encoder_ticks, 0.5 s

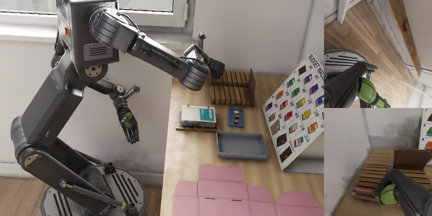R joints 60 31 -83 96 -163 58 -50, 578 -46 841, 31 59 -74, 83 -55 -9, 0, tips 15 41 124, 17 52 125, 6 44 72, -10 40 64, -21 39 57. L joints -19 8 -19 81 67 -59 32, 176 -23 607, -40 -91 -8, -52 16 84, 96, tips 15 12 123, 21 -106 124, 4 -106 125, -13 -107 122, -28 -104 102. Torso joints 411. Base. Camera -338 -1427 1616, 37 78 -51, 91 -41 3
2726,2405,1099,3140,196,2712,1484,0,15,41,124,17,52,125,6,44,72,-10,40,64,-21,39,57,1834,2143,1833,2966,2812,1380,2417,96,15,12,123,21,-106,124,4,-106,125,-13,-107,122,-28,-104,102,411,0,0,2048

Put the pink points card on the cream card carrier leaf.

2800,2467,1143,3233,380,2785,1431,0,16,48,122,18,46,123,6,44,67,-10,40,60,-21,40,54,1834,2143,1833,2966,2812,1380,2417,96,15,12,123,21,-106,124,4,-106,125,-13,-107,122,-28,-104,102,411,0,0,2048
